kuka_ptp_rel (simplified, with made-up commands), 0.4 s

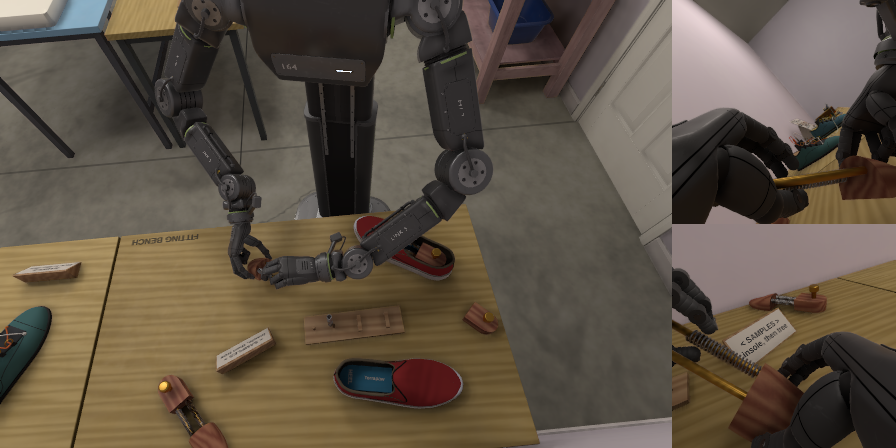R joints 0 39 -45 107 -24 -35 125, 445 -118 68, 37 65 -66, 87 -50 0, 49, tips 12 8 104, 20 69 106, 5 70 105, -9 36 47, -18 35 43. L joints 38 26 -74 76 -17 26 60, 486 -62 125, 19 -70 -69, -21 66 -72, 17, tips 13 -24 105, 20 -54 105, 5 -54 106, -8 -33 55, -18 -33 50. Torso joints 853. Base. Camera 772 163 918, -48 -11 -87, -17 99 -4

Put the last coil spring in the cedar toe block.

R: GRIP(34.0)
R: SET_thumb({thumb_x 1.2, thumb_y 0.2, thumb_z -0.2})
L: PTP_REL {A1 3.18, A2 7.26, A3 -2.37, A4 7.67, A5 -2.01, A6 -1.64, A7 1.31}
L: GRIP(26.5)
L: SET_thumb({thumb_x -0.1, thumb_y 5.5, thumb_z -0.1})
L: SET_index({index_x -0.5, index_y -5.3, index_z 0.0})
L: SET_middle({middle_x 0.0, middle_y -4.5, middle_z 0.0})
L: SET_ring({ring_x -0.9, ring_y 0.0, ring_z 0.8})
